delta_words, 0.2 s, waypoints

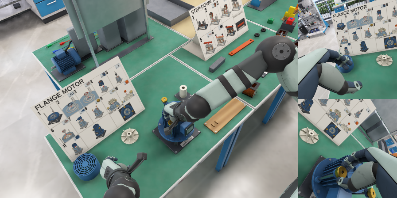R 17 715 474, 0 100 0, -46 0 89, 19, tips 10 23 104, 20 55 104, 5 53 105, -8 35 49. L -155 673 292, 21 86 47, 91 0 -41, 38, tips 13 -14 104, 20 -65 106, 5 -65 106, -8 -34 56. Base. Camera 902, -7 77 64, 100 10 0

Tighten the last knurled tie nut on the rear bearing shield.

R left 2 up 1 ccw 7 close 1t501501500i500502500m500501500r500500501 L away 1 tipaway 0 close 1t499501500i499499500m500500500r500500500 B500500500
